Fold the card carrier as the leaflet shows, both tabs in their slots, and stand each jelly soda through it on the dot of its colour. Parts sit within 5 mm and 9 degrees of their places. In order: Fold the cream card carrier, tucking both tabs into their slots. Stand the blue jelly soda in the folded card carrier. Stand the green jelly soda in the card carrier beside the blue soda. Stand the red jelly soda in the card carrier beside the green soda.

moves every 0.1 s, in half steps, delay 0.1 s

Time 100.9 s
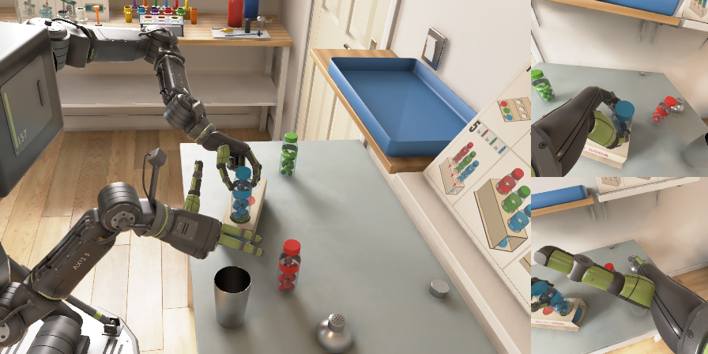C535 R490663433524571566594500466096t623504533i526643597m504653602r490538559l473536554e403682390 L501672486528571435408500461040t515479624i524425625m506423625r490457556l478459551e437626577

L498506500
L498504500t503481496m500509498
hold
hold
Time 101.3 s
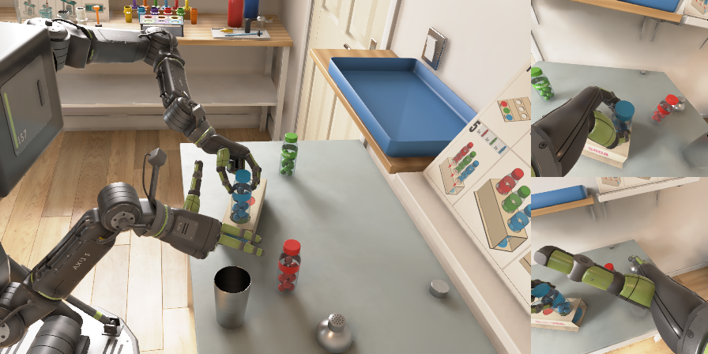C535 R490663433524571566594500466096t623504533i526643597m504653602r490538559l473536554e403682390 L501674486528571435408500461040t515479624i524425625m506423625r490457556l478459551e437627576

L498510498
L498526498
L496542501
L496550501e498522492
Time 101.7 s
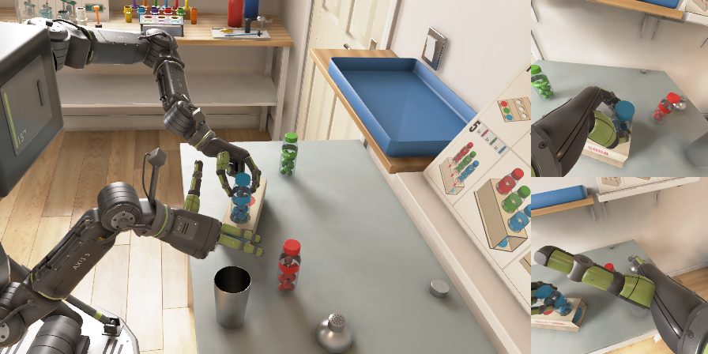C535 R490663433524571566594500466096t623504533i526643597m504653602r490538559l473536554e403682390 L501677485528571435408500461040t515479624i524425625m506423625r490457556l478459551e436629576

L496544501
L498530498
L498518498
L498508498
